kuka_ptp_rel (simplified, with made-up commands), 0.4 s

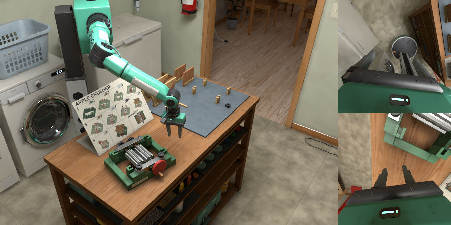R joints 28 97 -61 76 -74 56 97, 369 -804 124, 6 -3 -100, -86 51 -7, 44. L joints 108 68 -77 137 -63 105 -107, 352 278 429, -1 0 -100, 0 -100 0, 110. Torso joints 791. Base. Camera 69 -2018 1138, 18 80 -58, 98 -22 0

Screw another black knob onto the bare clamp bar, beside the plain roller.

R: PTP_REL {A1 3.96, A2 -9.48, A3 7.72, A4 2.72, A5 -14.68, A6 7.23, A7 -6.99}
L: PTP_REL {A1 0.03, A2 0.00, A3 0.01, A4 0.05, A5 0.04, A6 0.00, A7 0.06}
